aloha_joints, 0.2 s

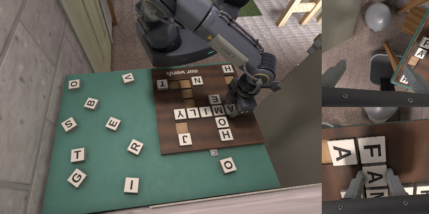R joints -5 49 23 86 -41 63 -29, 509 -60 30, 0 0 -100, 96 -27 0, 41. L joints -17 25 -7 73 -17 87 13, 501 201 244, 0 0 -100, 0 -100 0, 110. Torso joints 481. Base. Camera 697 -434 615, -44 20 -88, 38 92 1
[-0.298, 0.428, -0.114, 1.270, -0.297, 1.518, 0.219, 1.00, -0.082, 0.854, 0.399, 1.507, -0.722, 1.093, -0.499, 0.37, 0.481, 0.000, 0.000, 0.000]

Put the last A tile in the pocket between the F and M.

[-0.298, 0.428, -0.114, 1.269, -0.297, 1.518, 0.219, 1.00, -0.082, 0.856, 0.398, 1.506, -0.722, 1.092, -0.500, 0.48, 0.481, 0.000, 0.000, 0.000]
